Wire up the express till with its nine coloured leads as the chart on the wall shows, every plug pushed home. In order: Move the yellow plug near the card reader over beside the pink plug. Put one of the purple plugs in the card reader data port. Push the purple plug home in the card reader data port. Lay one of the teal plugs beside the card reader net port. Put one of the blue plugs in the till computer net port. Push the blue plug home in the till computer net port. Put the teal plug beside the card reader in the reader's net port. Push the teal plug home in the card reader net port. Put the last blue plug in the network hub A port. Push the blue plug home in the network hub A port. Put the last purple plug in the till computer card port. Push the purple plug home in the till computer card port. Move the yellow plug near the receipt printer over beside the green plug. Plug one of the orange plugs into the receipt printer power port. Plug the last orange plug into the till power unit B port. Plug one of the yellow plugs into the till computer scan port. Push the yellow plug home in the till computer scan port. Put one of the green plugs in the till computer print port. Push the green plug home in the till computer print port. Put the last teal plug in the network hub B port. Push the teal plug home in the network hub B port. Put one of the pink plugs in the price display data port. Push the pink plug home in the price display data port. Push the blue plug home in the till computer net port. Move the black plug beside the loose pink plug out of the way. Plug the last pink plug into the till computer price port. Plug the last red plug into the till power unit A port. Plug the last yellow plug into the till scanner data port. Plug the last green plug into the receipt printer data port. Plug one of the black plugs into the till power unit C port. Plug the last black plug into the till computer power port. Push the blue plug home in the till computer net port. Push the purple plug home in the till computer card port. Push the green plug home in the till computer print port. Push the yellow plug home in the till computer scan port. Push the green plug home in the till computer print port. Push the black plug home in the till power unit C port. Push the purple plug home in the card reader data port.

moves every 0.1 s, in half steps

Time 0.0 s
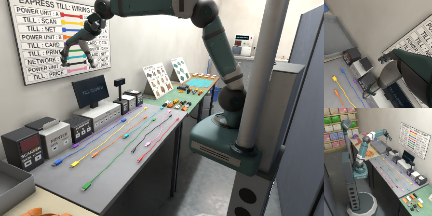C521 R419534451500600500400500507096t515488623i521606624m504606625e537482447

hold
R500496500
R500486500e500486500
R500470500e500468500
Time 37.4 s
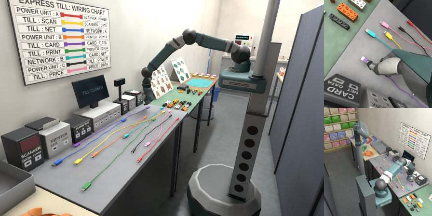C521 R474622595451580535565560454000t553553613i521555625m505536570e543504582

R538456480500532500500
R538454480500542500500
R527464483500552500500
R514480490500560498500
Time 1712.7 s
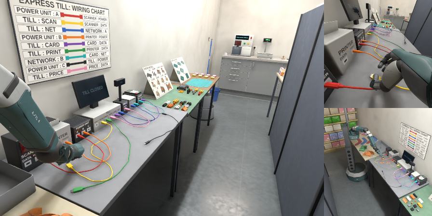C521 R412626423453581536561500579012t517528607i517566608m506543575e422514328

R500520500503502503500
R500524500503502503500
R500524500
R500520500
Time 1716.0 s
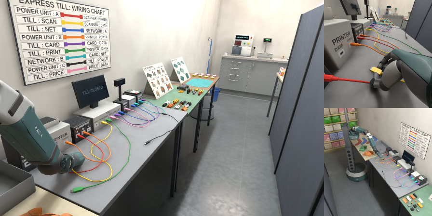C521 R412635423452579538562500578006t519531607i518561608m506543575e422523329

Rt499499499i500498499m500500499
Rt499503498i501496498m500500497
Rt500504498i501496498
Rm500500497
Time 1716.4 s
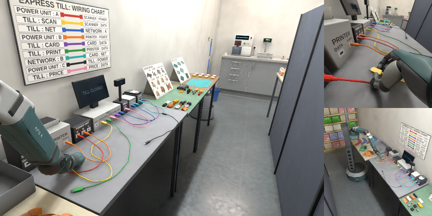C521 R412636423452579538562500578005t519531607i518559608m506543572e422523329

Rm500500497
Rt499504498m500500497
Ri501496498m500500497
Rm500500497
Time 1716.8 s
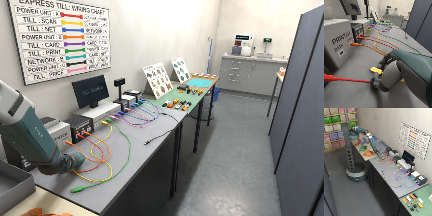C521 R412636423452579538562500578005t519532606i519560608m506543569e422523329

hold
Ri500495498m500500497
hold
hold
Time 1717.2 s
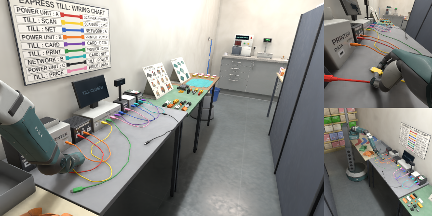C521 R412635423452579538562500578005t519532606i518560608m506543566e422523329

Rm500501499
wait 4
R498498500
R500494502
R501492506t499503499
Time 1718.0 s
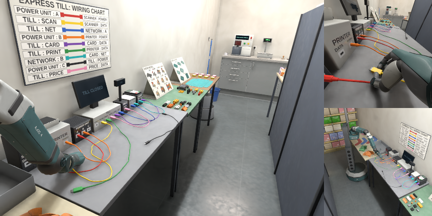C521 R412635423452579538562500578005t519532606i518560608m506544565e422523329

R502492508t499502499i501496498m500500501
R501494506m500500502
Rm500500503
hold
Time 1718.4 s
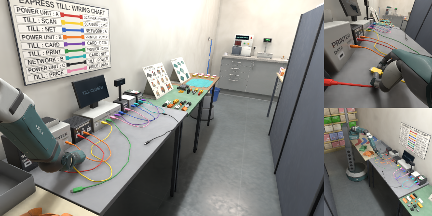C521 R412634424452579538562500578005t518532607i518560608m506544566e422522329

hold
R500500500500500500500t500504498i501494497
Rt500508496i501491495m500500499
Rt501510495i502489494m500500498
Rm500500497
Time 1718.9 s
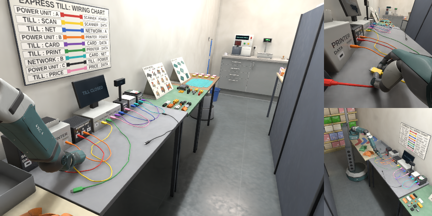C521 R412634424452579538562500578005t518532607i518560608m506544567e422522329

Rm500500497
hold
Rm500501498
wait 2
R500484498
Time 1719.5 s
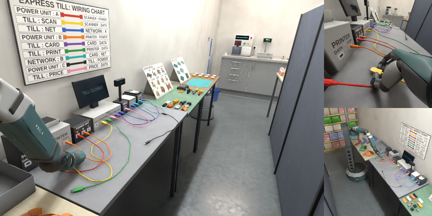C521 R412634424452579538562500578006t518532607i518560608m506545563e422522329

R497470497
R496462493
R493464489500498498500
R487470481497492495500
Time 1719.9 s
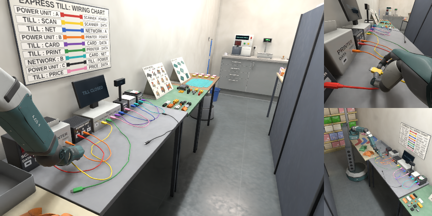C521 R412628423452579538562500579006t518532607i518560608m506545563e421515328

R481476472495488489500
R475482465495484487500
R472488462494482485500
R469492460496480484500
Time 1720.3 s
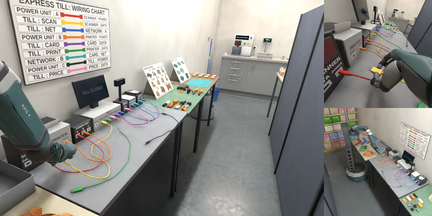C521 R407623415457585530553497585006t518532606i518560608m506545563e419507326

R467492461496480484500
R465494466495482487500
R462498472496484491500
R460504481497488495500
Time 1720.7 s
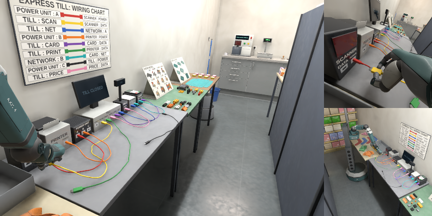C521 R400622407462590522540495591006t518532606i518560608m506545563e415502325

R463506493498492499500
R465508499499496502500
R468510502499498504500
R468510504499498504500
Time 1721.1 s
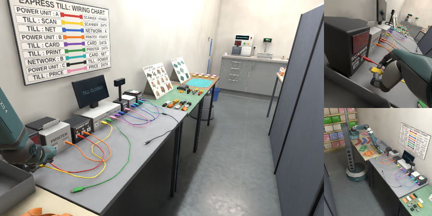C521 R393624407460590519537496593006t518532606i518560608m506545563e412503325

R472508503
R482504502
R494502501500500502500
hold
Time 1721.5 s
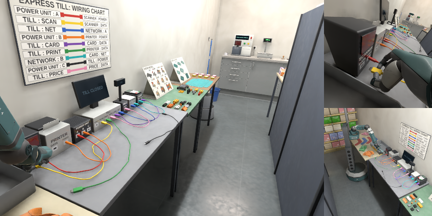C521 R389625407459589519536497593006t518532606i518560608m506545563e410505325

hold
R498500500
R497500503 B498500500
R492500508 B494500500
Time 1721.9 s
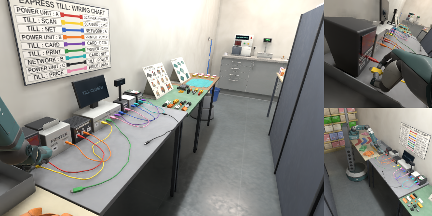C521 R388625407459589519536497593006t518532606i518560608m506545563e410505325

R490498511 B492500500
R490498509 B492500500
R491500506500500500500 B494500500
R495500505
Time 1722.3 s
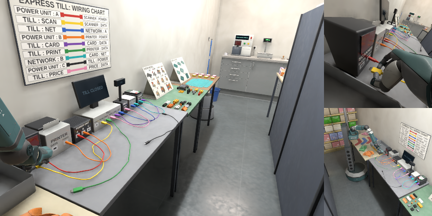C521 R389625407458589518536497593006t518532606i518560608m506545563e411506323

R499498502500500500500
hold
R500500500
hold
hold
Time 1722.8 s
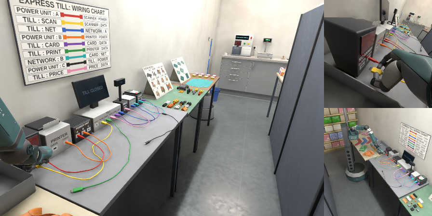C521 R389625407458589518536497593006t518532606i518560608m506545563e411506323

hold
R496502501502500501500
R492502502507502504500
R490502502510502506500
R490504502508502506500
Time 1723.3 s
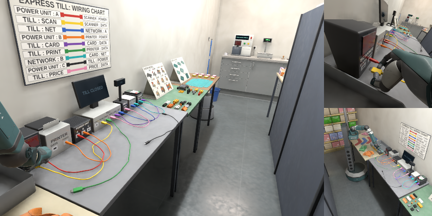C521 R387625408456587523537494593006t518532606i518560608m506545563e411508323

R488504503505502505500
R488504503505500503500
R489504505t500512494i502487493
R489504505500500502500t501514493i503485492
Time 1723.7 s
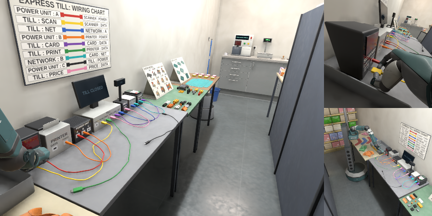C521 R385626409454585525537493593006t518532606i518560608m506545563e409510323

Rt501513493
Rt500510495i502489494m500500499
hold
hold
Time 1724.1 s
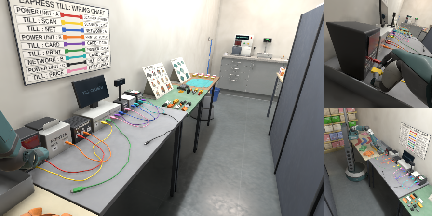C521 R384626409453585525537493593006t518532607i518560609m506545562e409510323

hold
R499500502
R495498503
R495498503
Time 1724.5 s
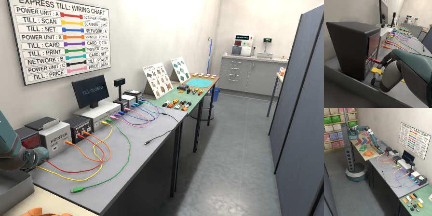C521 R383626410453585525537493593006t518532607i518560609m506545562e409510323

R495500503
R494500501
R494500501500500502500
R495500503
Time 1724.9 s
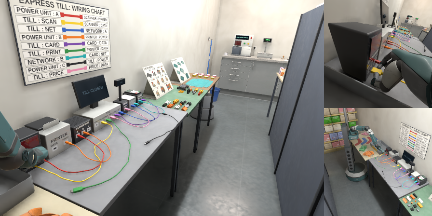C521 R382626410453584525537493593006t518532607i518560609m506545562e408511323

R495502503
Rt501512494i503487492m500500501
Rt502514493i503485491
Rt502516491i504483489
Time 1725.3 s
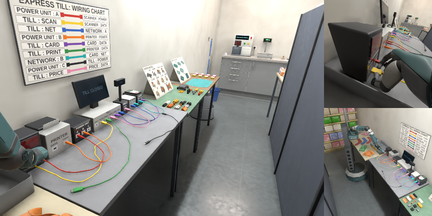C521 R382626410452584525537493593005t517533606i520560609m506545563e408511323

Rt502518490i502481488
Rt503519489i503480486
Rt503521488i504479485
hold
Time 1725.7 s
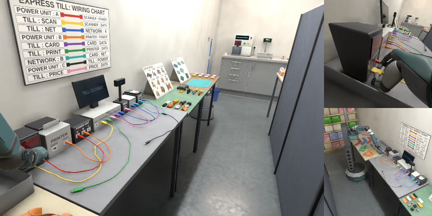C521 R382626410452584525537493593005t517533607i518560609m506545563e408511323

Ri505479485
hold
hold
hold
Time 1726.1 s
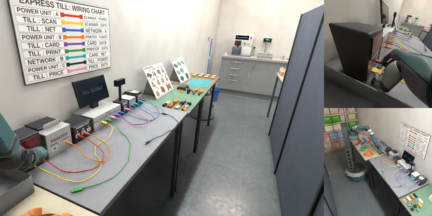C521 R381626410452584525537493593005t517533607i518560609m506545563e408511323

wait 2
R498500500t504524485i506476482
Rt505528480i507473477
R496500501t505529480i507472477
R495498503t504530479i507472476
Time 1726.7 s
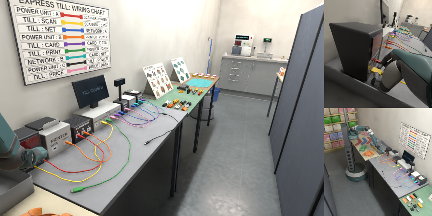C521 R381626410452584525537493593005t518533607i518560609m506545563e408511323

hold
R495500503
R495500503
hold
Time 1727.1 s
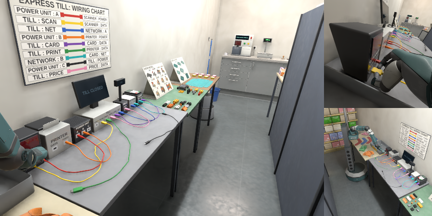C521 R381626410452584525537493593005t517533607i518560609m506545563e408512323

hold
R493498504
hold
R491498504
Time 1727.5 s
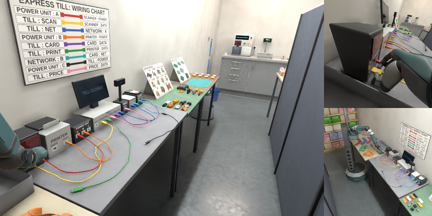C521 R381626410452584525537494593005t517533607i518560609m506545563e408512323

hold
R489498507500498500500
hold
R491498504
